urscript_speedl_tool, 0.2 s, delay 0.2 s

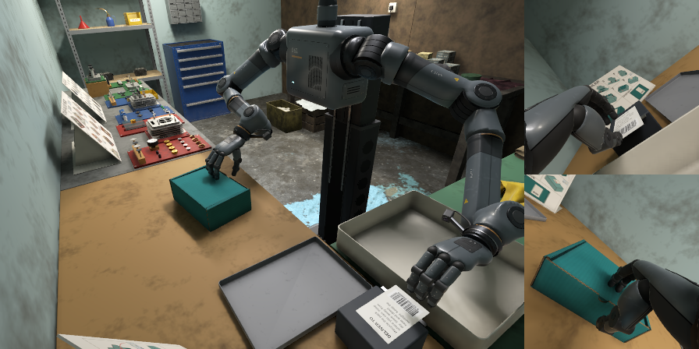R -153 511 899, -21 96 -16, -75 -26 -61, 58, tips 17 9 124, 27 84 125, 6 84 124, -16 85 121. L 281 490 382, -53 78 -31, 68 62 39, 23, tips 17 -27 123, 25 -67 124, 6 -66 124, -14 -67 121. Base. Camera 597, -2 50 86, 100 5 0

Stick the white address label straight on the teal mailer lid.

speedl(in_tool([0.000, 0.000, 0.000, 0.00, 0.00, 0.00]), a=5) # right
rq_move(106) # right
set_thumb([0.000, 0.000, 0.000]) # right
set_index([0.000, 0.000, 0.000]) # right
set_middle([0.000, 0.000, 0.000]) # right
set_ring([0.000, 0.000, 0.000]) # right
speedl(in_tool([0.006, 0.002, 0.052, -0.33, 0.01, 0.00]), a=5) # left
rq_move(165) # left
set_thumb([0.000, 0.007, 0.000]) # left
set_index([0.000, -0.006, 0.000]) # left
set_middle([0.000, -0.006, 0.000]) # left
set_ring([0.000, -0.008, 0.000]) # left
set_base([0.000, 0.000, 0.00])
